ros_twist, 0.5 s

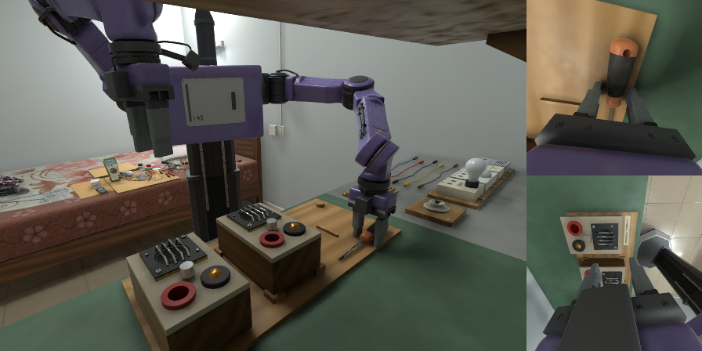R 570 -179 1096, 0 0 -100, -86 -51 0, 54. L 572 276 823, 0 0 -100, 94 34 0, 46. Camera 1036 -143 1184, -90 30 -32, 32 95 -4

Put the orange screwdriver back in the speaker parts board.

right_twist: {linear: {x: 0.000, y: 0.000, z: 0.000}, angular: {x: 0.00, y: 0.00, z: 0.00}}
right_gripper: {position: 0.054}
left_twist: {linear: {x: -0.035, y: -0.012, z: 0.094}, angular: {x: 0.00, y: 0.00, z: 0.00}}
left_gripper: {position: 0.046}
